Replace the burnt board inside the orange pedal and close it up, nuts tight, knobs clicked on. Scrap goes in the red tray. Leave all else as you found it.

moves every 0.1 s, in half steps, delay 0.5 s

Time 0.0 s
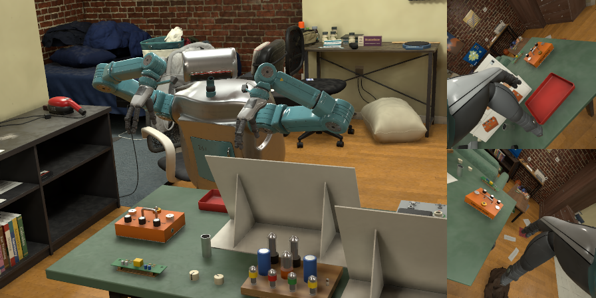C518 R419640760500600500445500417096t515488623i521606624m504606625e378609827 L508648728500600500555500583096t515512623i521394624m504394625e584637744

hold
R500496500 L500498500
R502490501e501496498 L502490501e498494499
R501480503e503490499 L501480503e498486499
R503472504e505480503 L501472503e499476502
R501464503e508472507 L501464503e500468504
R502456501499500502500e511468506 L502456501499500502500e497466501
R502450501e511464506 L502450501e494462499
R500448500e511460508 L500450500e496456503
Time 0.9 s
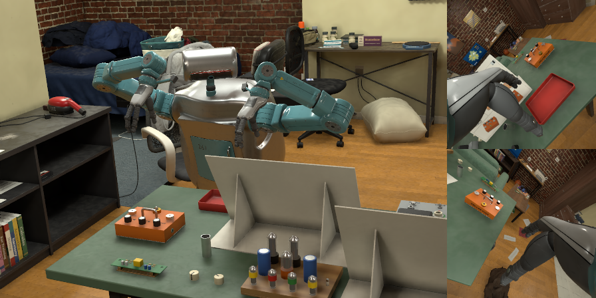C518 R419637760500600500445500417096t515488623i521606624m504606625e378608827 L508646728500600500555500583096t515512623i521394624m504394625e584635744

R500456500e508462511 L500456500e499456506
R500458500e508462511 L500458500e499458506
R500458500e508460511 L500458500e499458506
R500458500e509460512 L500458500e501456507
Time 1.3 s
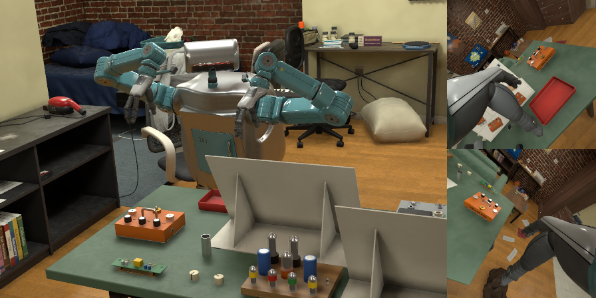C518 R420628760499600500445499417096t515488623i521606624m504606625e380601828 L509636729499600500555501583096t515512623i521394624m504394625e583628744

R500460500e509464509 L500460500e500462504
R500464500e507466508 L500462500e498464504
R500460500e509462509 L500460500e500460504
R500458500e509462509 L500460500e500460504
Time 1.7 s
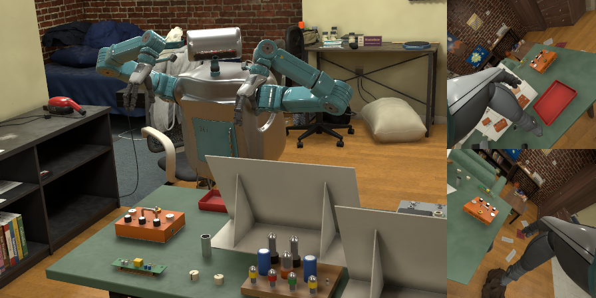C518 R419618761499600500445499417096t515488623i521606624m504606625e383592830 L509626729499600500555501583096t515512623i521394624m504394625e583619745

R500462500e509462509 L500462500e500462504
R499464497e507464508 L500462500e498462504
R500458500e507460508 L500458500e498460504
R500454500e509458509 L500456500e498456504
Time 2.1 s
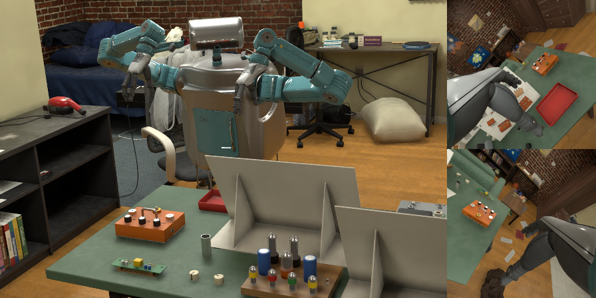C518 R419609761499600500445499417096t515488623i521606624m504606625e385584832 L509618729499600500555501583096t515512623i521394624m504394625e583610747

R500456500e509458509 L500456500e498458504
R498458499e510460507 L498456499e496458503
R498464499e508464507 L498462499e498464504
R500466500e506466506 L500466500e498468504
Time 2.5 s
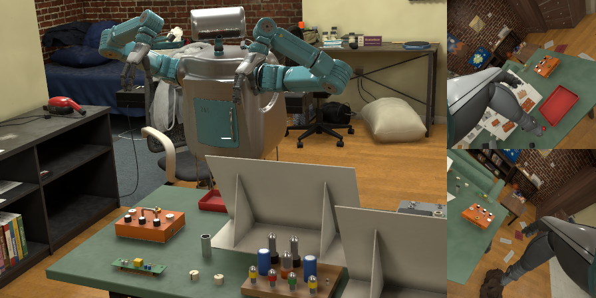C518 R419601760499600500445499417096t515488623i521606624m504606625e387576833 L509609729499600500555501583096t515512623i521394624m504394625e583602747

R500462500e506464506 L500464500e498464504
R500458500e508460507 L500460500e496460503
R500460500e508462507 L500460500e496462503
R501466498e506466506 L499466497e496468503
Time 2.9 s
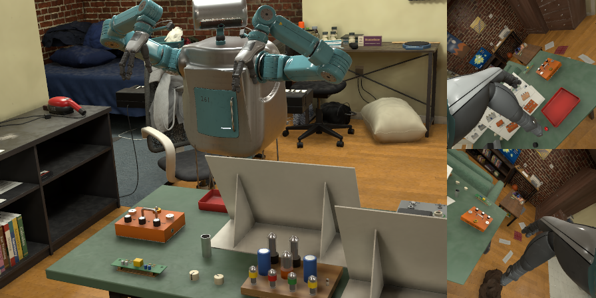C518 R419592760499600500445499417096t515488623i521606624m504606625e389567835 L508600729499600500555501583096t515512623i521394624m504394625e582593748

R499466497e505466503 L499466497e496468503
R499462497e506462506 L500462500e495464502
R500460500501500498500e506460506 L500460500e493464501
R500464500e504462505 L500462500501500498500e495464502
